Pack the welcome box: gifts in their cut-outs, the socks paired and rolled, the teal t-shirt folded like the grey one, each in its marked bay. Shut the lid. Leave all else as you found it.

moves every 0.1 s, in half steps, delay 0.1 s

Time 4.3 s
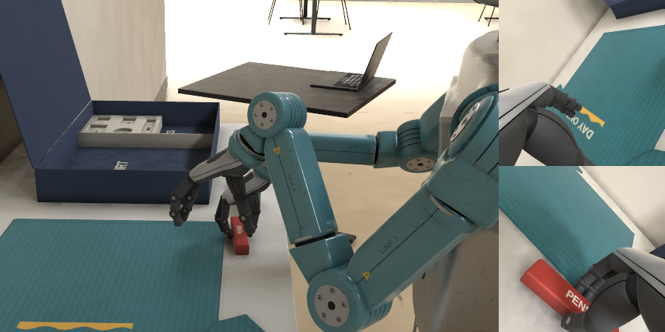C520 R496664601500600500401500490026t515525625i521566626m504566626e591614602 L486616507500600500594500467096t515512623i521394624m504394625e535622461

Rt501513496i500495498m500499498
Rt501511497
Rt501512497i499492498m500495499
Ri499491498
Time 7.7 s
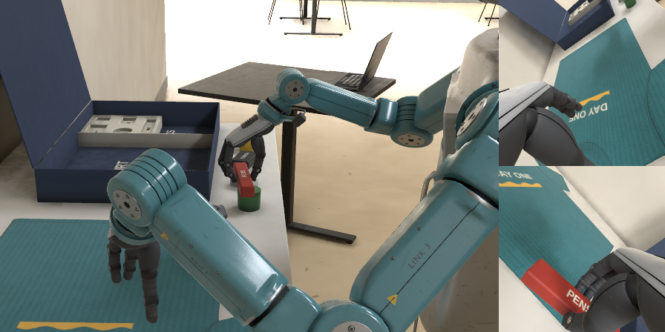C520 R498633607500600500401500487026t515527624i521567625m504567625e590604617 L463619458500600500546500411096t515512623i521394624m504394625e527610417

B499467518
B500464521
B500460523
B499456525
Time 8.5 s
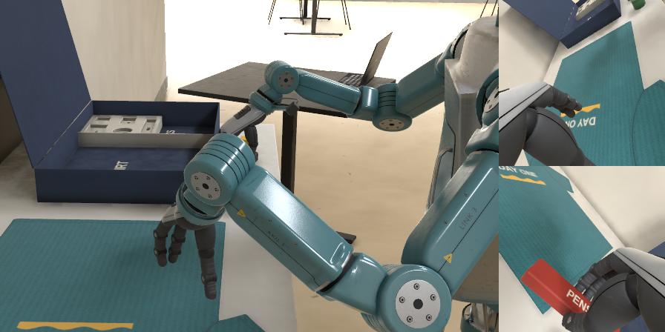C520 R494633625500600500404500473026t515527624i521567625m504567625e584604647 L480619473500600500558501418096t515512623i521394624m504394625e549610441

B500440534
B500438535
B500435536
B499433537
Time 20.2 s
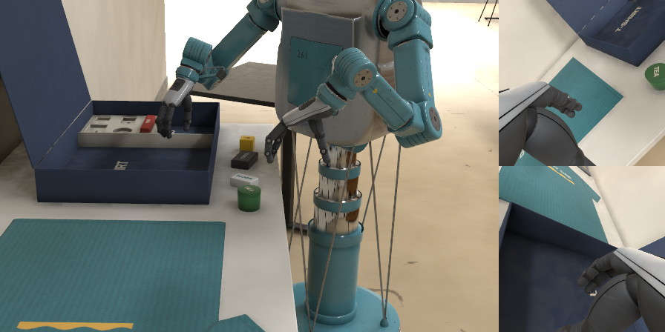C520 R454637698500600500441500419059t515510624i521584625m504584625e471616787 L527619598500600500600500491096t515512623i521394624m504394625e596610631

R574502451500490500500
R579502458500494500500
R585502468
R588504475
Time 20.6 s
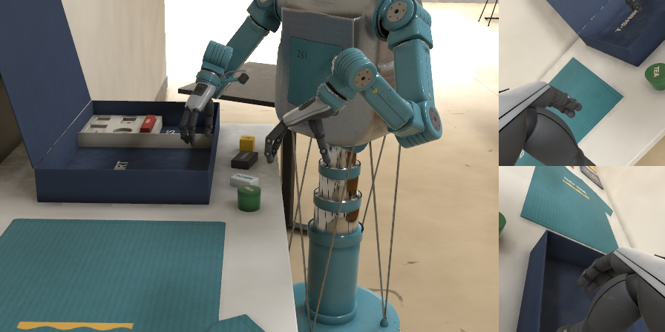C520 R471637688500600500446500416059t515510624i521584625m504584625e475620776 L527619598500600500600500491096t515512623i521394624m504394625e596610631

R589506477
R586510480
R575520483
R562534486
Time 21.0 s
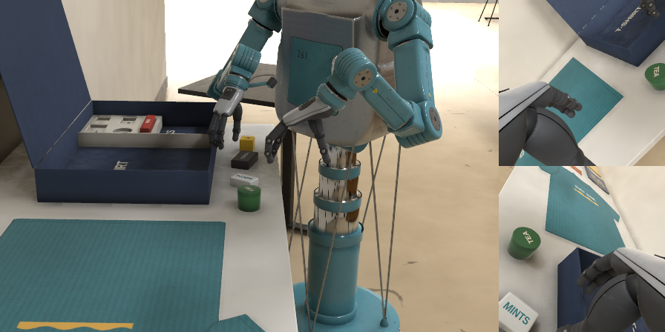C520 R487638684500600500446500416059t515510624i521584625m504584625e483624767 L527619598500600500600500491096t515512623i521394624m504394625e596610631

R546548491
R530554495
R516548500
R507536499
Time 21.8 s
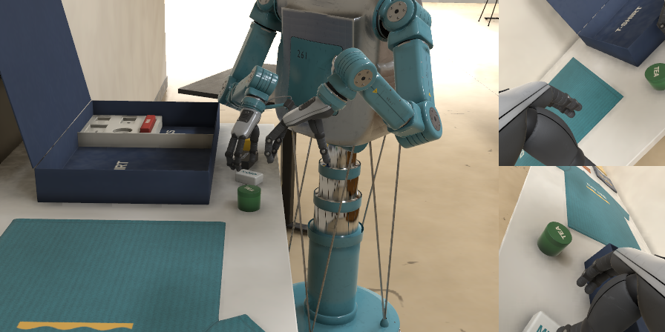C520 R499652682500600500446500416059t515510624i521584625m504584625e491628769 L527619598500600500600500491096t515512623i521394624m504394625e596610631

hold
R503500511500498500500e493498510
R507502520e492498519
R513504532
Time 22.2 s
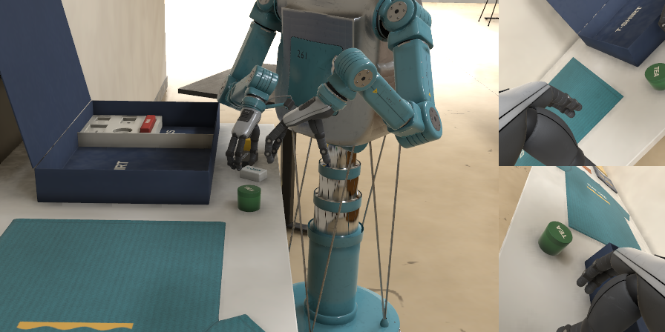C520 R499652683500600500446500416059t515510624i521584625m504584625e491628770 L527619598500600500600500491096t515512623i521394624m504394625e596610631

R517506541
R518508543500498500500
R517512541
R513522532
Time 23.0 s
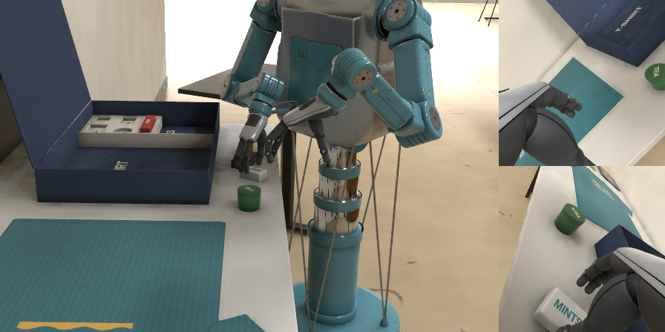C520 R504659695500600500447500415059t515510624i521584625m504584625e492629783 L527619598500600500600500491096t515512623i521394624m504394625e596610631

R500520500
R500510500
R500504500
hold
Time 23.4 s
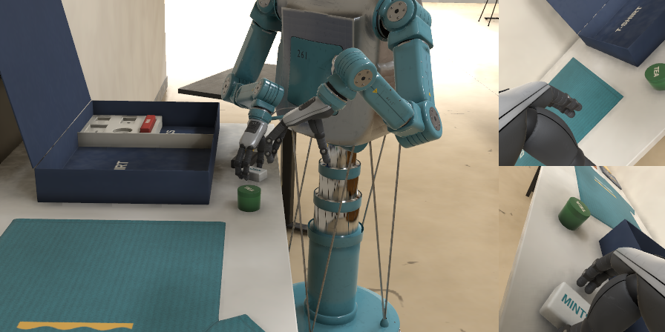C520 R504664695500600500447500415059t515510624i521584625m504584625e493630785 L527619598500600500600500491096t515512623i521394624m504394625e596610631

hold
Rt501505500i500497500m500497500
Rt501510500i500491500m500492500
Rt500513500i500488500m500488500
Rt500511500i500488500m500488500
Rt500510500i500488500m500488500
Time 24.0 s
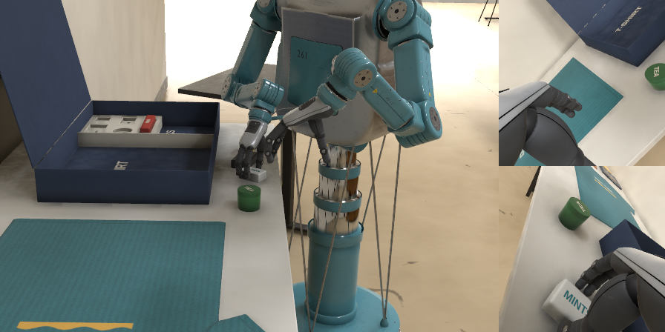C520 R504664695500600500447500415044t515518625i521576625m504577625e493630785 L527619598500600500600500491096t515512623i521394624m504394625e596610631

Rt500501500i500499500m500500499
Rt501507498i500498499m500501499
Rt501513497i499495498m500500498
Rt501513497i499493498m500497499
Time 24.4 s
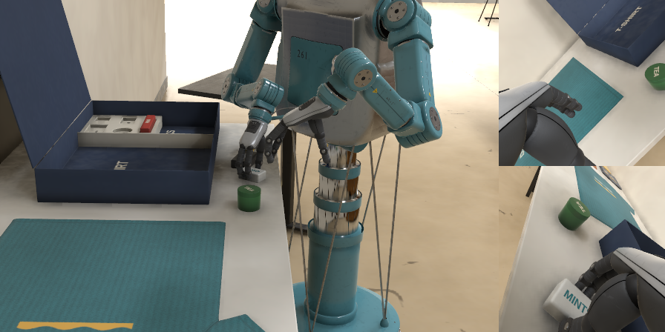C520 R504664695500600500447500415039t515519625i521573626m504573625e493630785 L527619598500600500600500491096t515512623i521394624m504394625e596610631

Rt501513498i499490498m501494499
Ri500490498
hold
Rt501513497m500495499
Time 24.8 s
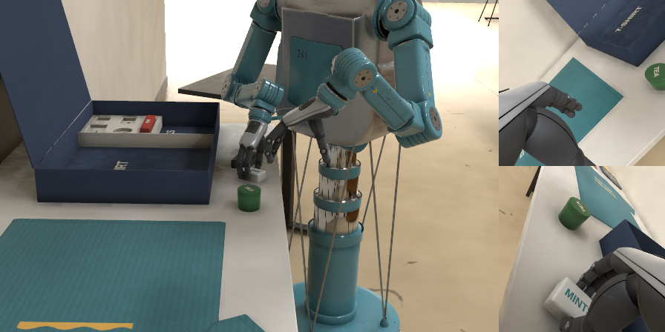C520 R504664695500600500447500415037t515521624i521573625m504573625e493630785 L527619598500600500600500491096t515512623i521394624m504394625e596610631

R500496500
R500480496
R499460493
R496436486e485496465
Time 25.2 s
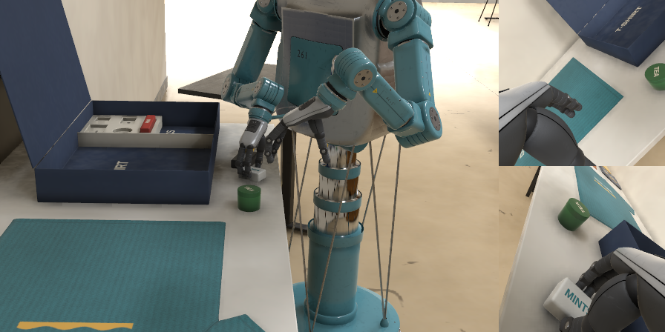C520 R504662695500600500447500415037t515520624i521573625m504573625e493630784 L527619598500600500600500491096t515512623i521394624m504394625e596610631

R492416482
R485410478
R476418478
R459434483
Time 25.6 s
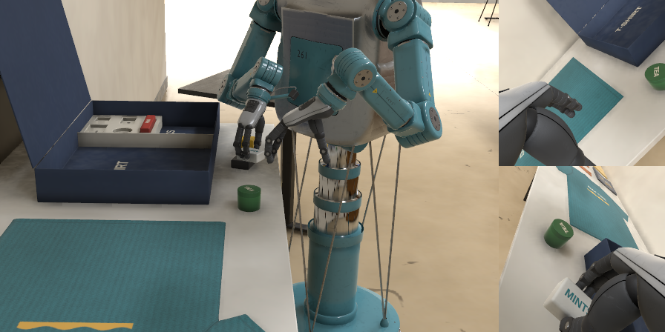C520 R502646692500600500447500415037t515520624i521573625m504573625e490628775 L527619598500600500600500491096t515512623i521394624m504394625e596610631

R441452491500504500500
R424474502500506500500
R413490510500508500500
R407498516500508500500
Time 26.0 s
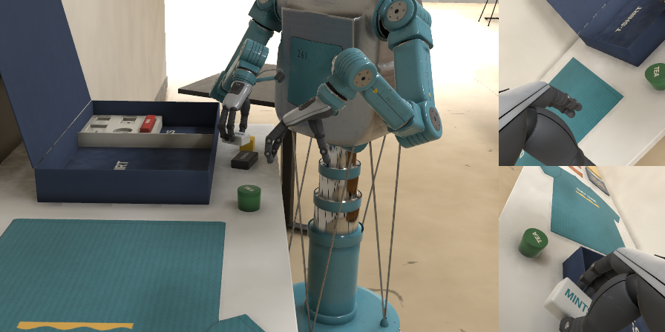C520 R490636690500600500445500416037t515520624i521573625m504573625e484625770 L527619598500600500600500491096t515512623i521394624m504394625e596610631

R406498518500508500500e461478536
R406500518499508502500
R406500518499508502500
R411502527500510500500
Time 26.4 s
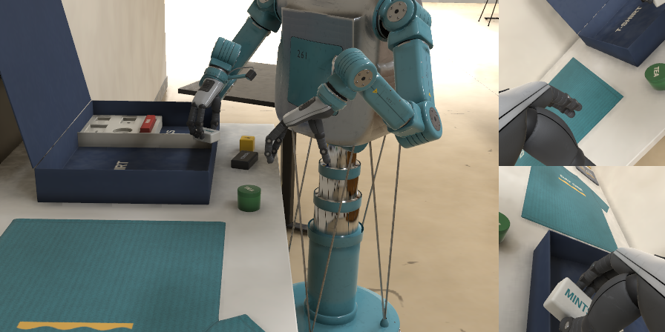C520 R470635693500600500441500420037t515520624i521573625m504573625e476621777 L527619598500600500600500491096t515512623i521394624m504394625e596610631

R417500537500512500500
R425500551500514500500
R431500561500516500500
R435500567501518503500
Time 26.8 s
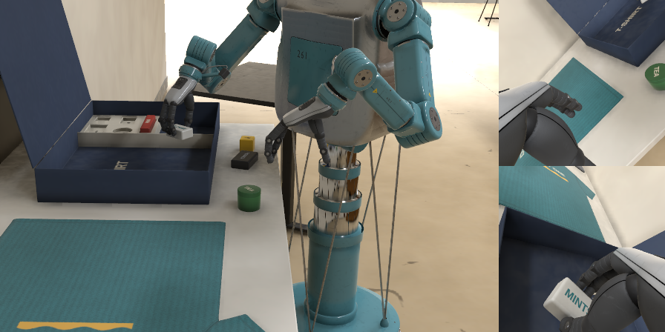C520 R452635701500600500434500425037t515520624i521573625m504573625e472617786 L527619598500600500600500491096t515512623i521394624m504394625e596610631

R434500569501518503500
R435500570500518500500
R434500572500518500500
R434500572500518500500
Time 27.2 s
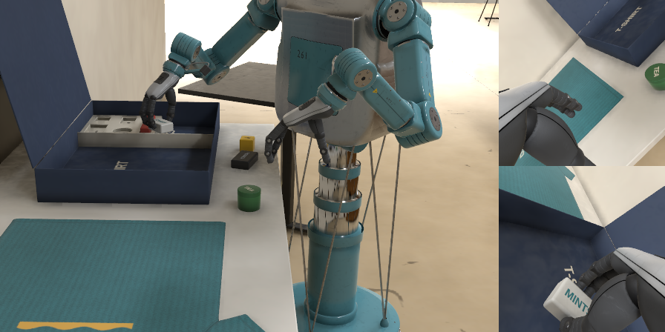C520 R440636713500600500426500433037t515520624i521573625m504573625e471613798 L527619598500600500600500491096t515512623i521394624m504394625e596610631

R435500570500518500500
R437500571502520501500
R441500573502520501500
R448500576500520500500
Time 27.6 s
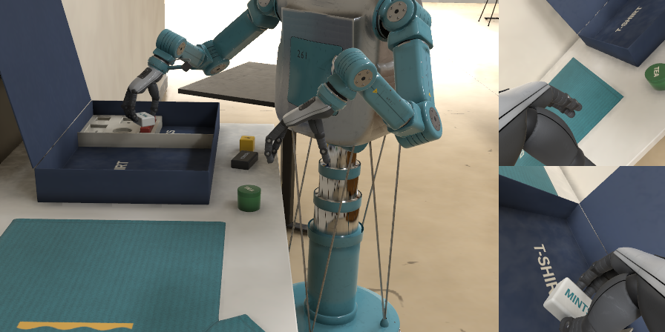C520 R424636731500600500416500445037t515520624i521573625m504573625e471608809 L527619598500600500600500491096t515512623i521394624m504394625e596610631

R456502583500520500500
R466502589500522500500
R472502590502524501500
R476502591502524501500
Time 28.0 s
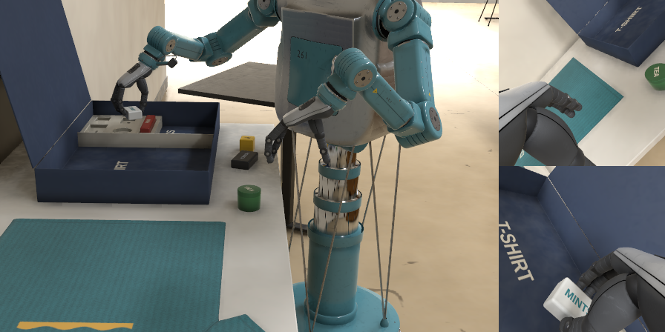C520 R415636748500600500409500458037t515520624i521573625m504573625e474603820 L527619598500600500600500491096t515512623i521394624m504394625e596610631

R476502591500524500500
R478502592500524500500
R475502593502524501500
R475502593502524501500
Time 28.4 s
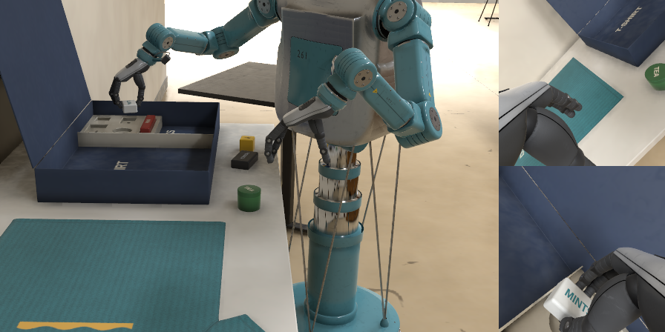C520 R409636768500600499403500475037t515520624i521573625m504573625e480600829 L527619598500600500600500491096t515512623i521394624m504394625e596610631

R476504591502524501500
R481512587500522500500
R484524580500518500500e525502513
R488536564503514499500
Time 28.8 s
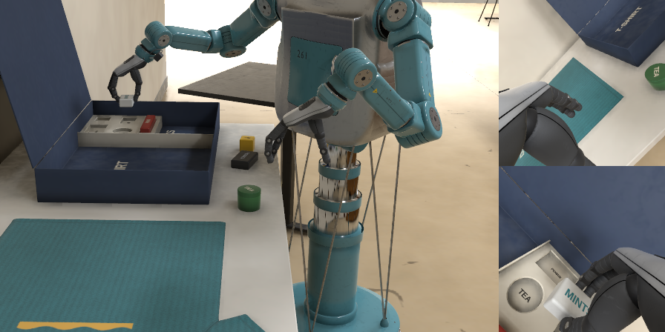C520 R404638787500600499400500492037t515520624i521573625m504573625e487600833 L527619598500600500600500491096t515512623i521394624m504394625e596610631

R494542549503510499500
R498540533500506500500
R500530521
R501516507502502501500
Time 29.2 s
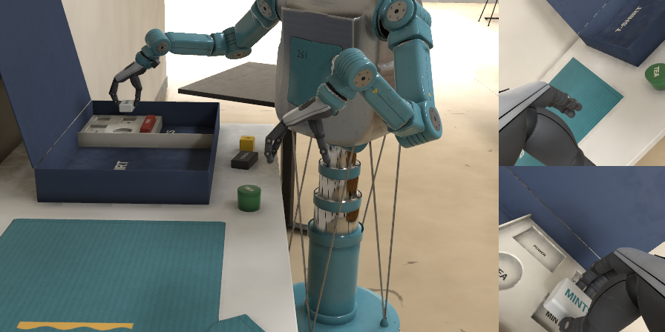C520 R403646799500600500400500500037t515520624i521573625m504573625e491602834 L527619598500600500600500491096t515512623i521394624m504394625e596610631

R499506502
R500500500500500500500
hold
hold
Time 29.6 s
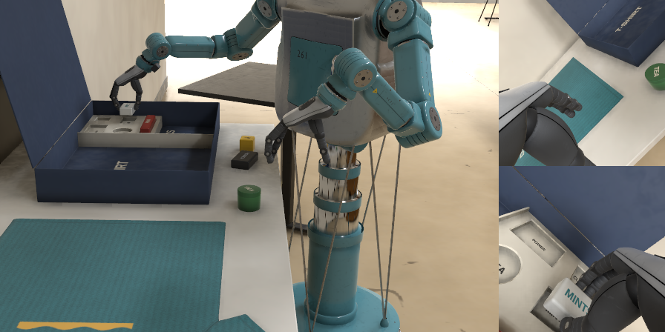C520 R403648800500600501400500501037t515520624i521573625m504573625e492602834 L527619598500600500600500491096t515512623i521394624m504394625e596610631

R499504497
R499510497
R500514500
R500518500
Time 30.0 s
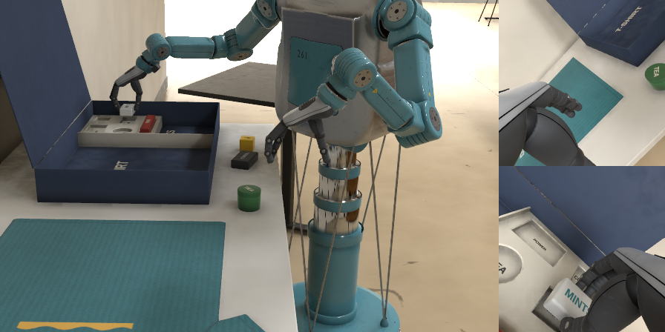C520 R403649799500600500400500500037t515520624i521573625m504573625e492603834 L527619598500600500600500491096t515512623i521394624m504394625e596610631

R501520498
R501522498
R500520500
R500516500
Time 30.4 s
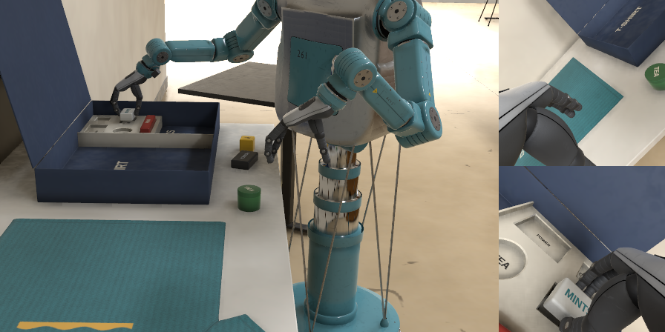C520 R403652799500600500400500501037t515520624i521573625m504573625e492604833 L527619598500600500600500491096t515512623i521394624m504394625e596610631

R498512499
R500508500
hold
R501500498
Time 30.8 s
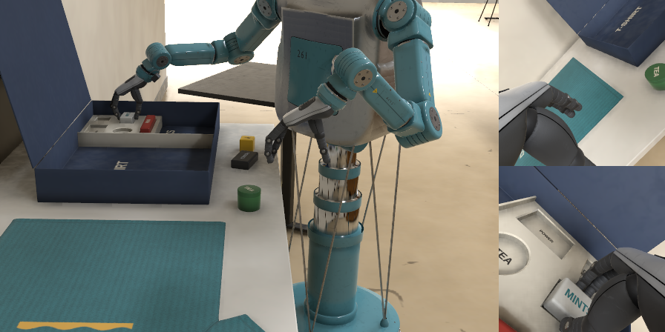C520 R403656799500600500400500501037t515520624i521573625m504573625e492605832 L527619598500600500600500491096t515512623i521394624m504394625e596610631

hold
hold
R500500500t501510499i500493499m500496499
Rt500503500i500498500m500499500
Rt500499500i500501500m500501500
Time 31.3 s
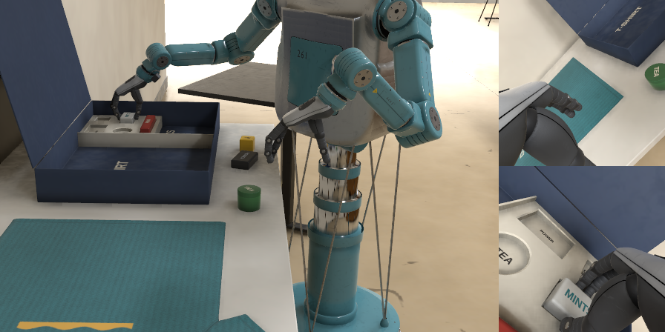C520 R403656799500600500400500500037t515520624i521573625m504573625e492605832 L527619598500600500600500491096t515512623i521394624m504394625e596610631

Rt500499500i500502500m500502500
Rt500499500i500502500m500502500
Rt500498500i500502500m500502500
Rt500496500i500504500m500505500
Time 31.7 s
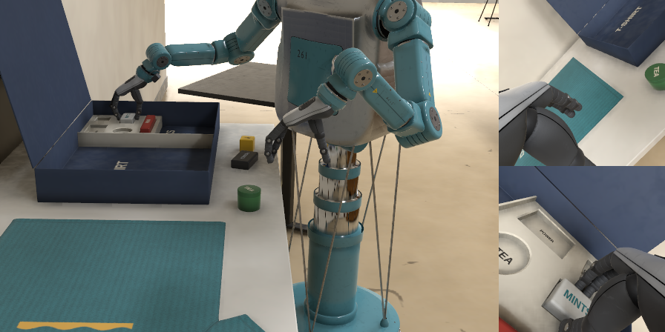C520 R403656799500600500400500501041t515518624i521574625m504574626e492605832 L527619598500600500600500491096t515512623i521394624m504394625e596610631

hold
hold
hold
Ri500501500
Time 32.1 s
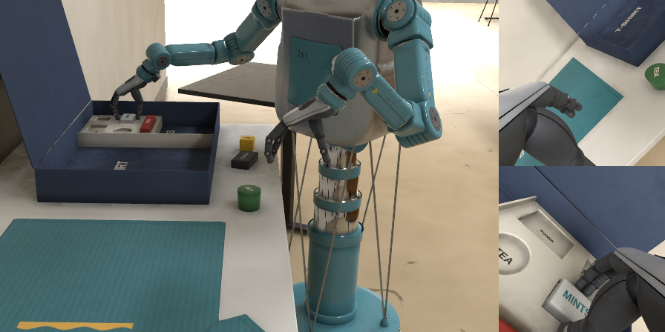C520 R403656799500600500400500501049t515515624i522578625m504579626e492605832 L527619598500600500600500491096t515512623i521394624m504394625e596610631

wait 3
R500480500t500498500i500503500m500502500
R499458497500498500500t500492500i500508500m500508500
R499440486500496500500t500487500i500513500m500512500
R501434469500494500500
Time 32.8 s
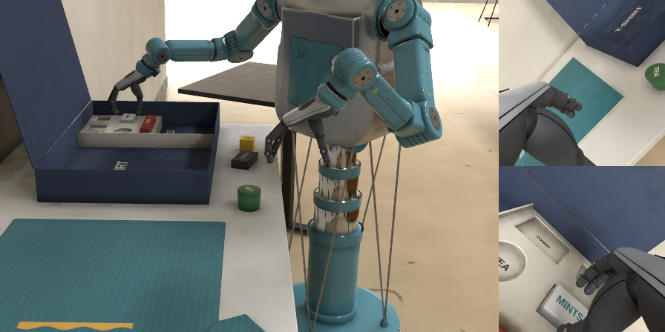C520 R403650799500600500400500500059t515510625i522584626m504584626e492604833 L527619598500600500600500491096t515512623i521394624m504394625e596610631

R503438452500488500500
R505448435500484500500
R512464422500480500500e467480494
R519478415498476499500
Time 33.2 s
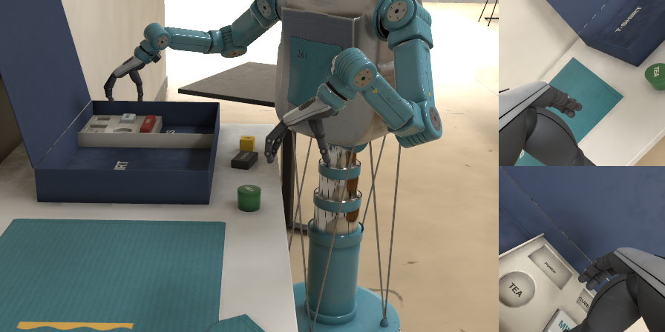C520 R404638787500600500400500490076t515501624i522592625m504592626e487600833 L527619598500600500600500491096t515512623i521394624m504394625e596610631

R525490411498472499500
R528496410500472500500
R530500410500470500500
R530498410498470499500
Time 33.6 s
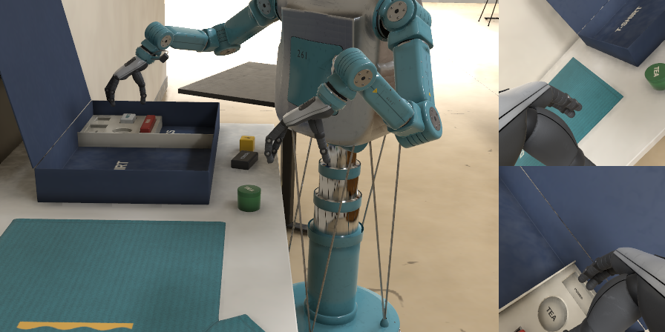C520 R408636771500600500404500473076t515501624i522592625m504592626e481598831 L527619598500600500600500491096t515512623i521394624m504394625e596610631

R532498411498470499500
R532500411498470499500
R530500410500470500500
R530500410500472500500
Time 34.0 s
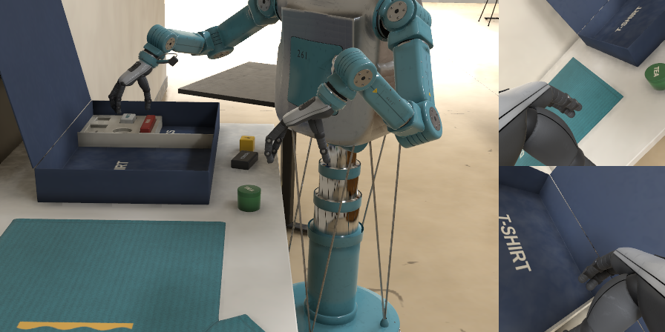C520 R416636749500600500413500450076t515501624i522592625m504592626e475599824 L527619598500600500600500491096t515512623i521394624m504394625e596610631

R534500411498472499500
R539500414498474499500
R544498417498476499500
R550498420500478500500
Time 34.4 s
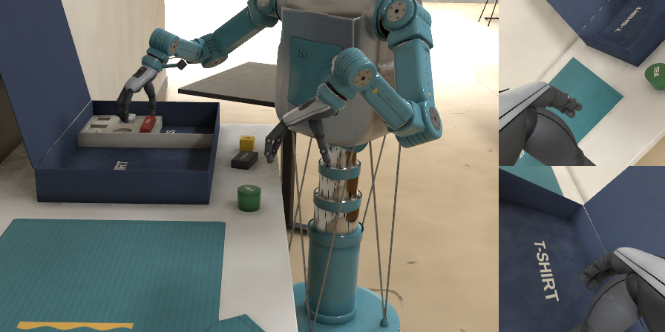C520 R423636730500600500425500434076t515501624i522592625m504592626e470604813 L527619598500600500600500491096t515512623i521394624m504394625e596610631

R553500422500480500500
R555500423498480499500
R557500424498480499500
R557500424500482500500
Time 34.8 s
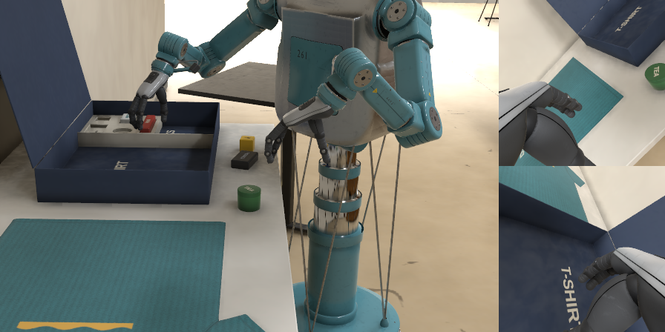C520 R435636713500600500436500423076t515501624i522592625m504592626e468609801 L527619598500600500600500491096t515512623i521394624m504394625e596610631

R557500424500482500500
R557500424498480499500
R557500424498480499500
R557500424500482500500
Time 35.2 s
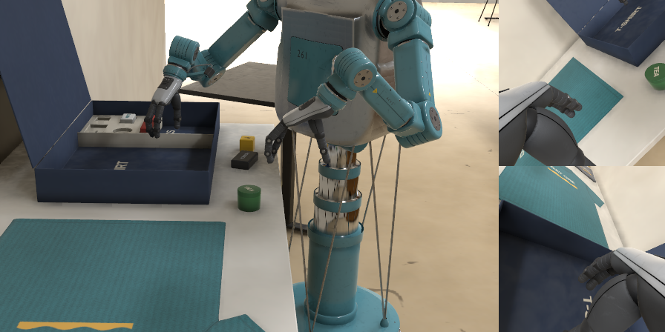C520 R447636697500600500447500415076t515501624i522592625m504592626e468613787 L527619598500600500600500491096t515512623i521394624m504394625e596610631

R559500425500482500500
R560500426500482500500
R561502428500486500500
R564502432497488501500
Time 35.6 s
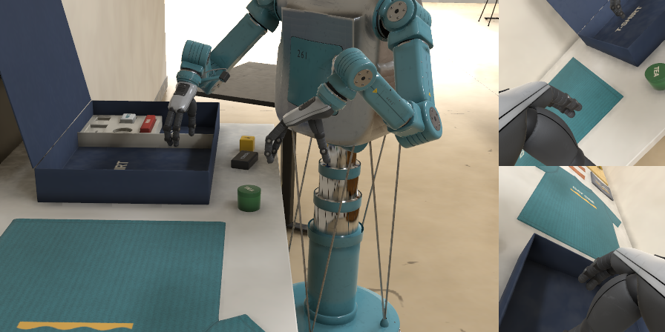C520 R460636681500600501459501409076t515501624i522592625m504592626e470615772 L527619598500600500600500491096t515512623i521394624m504394625e596610631

R571504436498490499500
R573504439498492499500
R573504439500492500500
R573504439500492500500
